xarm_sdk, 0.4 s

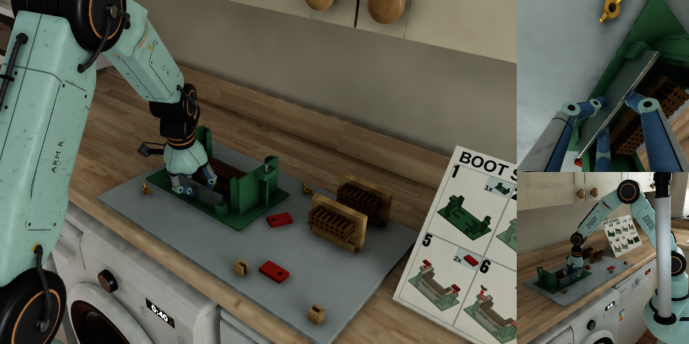R 467 199 44, 20 9 -98, 98 3 20, 18, tips 0 -2 144, 20 14 149, -21 13 147. Base. Camera -124 -482 658, 65 54 -53, 64 -77 2
arm.set_servo_cartesian([466.6, 198.7, 43.5, 168.2, -4.6, 92.5])
arm.set_gripper_position(108)
arm.move_thumb(0.0, -1.8, 144.3)
arm.move_index(20.2, 14.4, 149.2)
arm.move_middle(-20.6, 13.3, 146.7)
base.move(0.0, 0.0, 0.0)

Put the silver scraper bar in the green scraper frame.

arm.set_servo_cartesian([466.8, 198.7, 44.4, 168.3, -4.6, 92.5])
arm.move_thumb(0.0, 0.2, 142.8)
arm.move_index(20.7, 14.2, 148.6)
arm.move_middle(-21.1, 13.1, 146.8)
base.move(0.1, 0.0, 0.0)
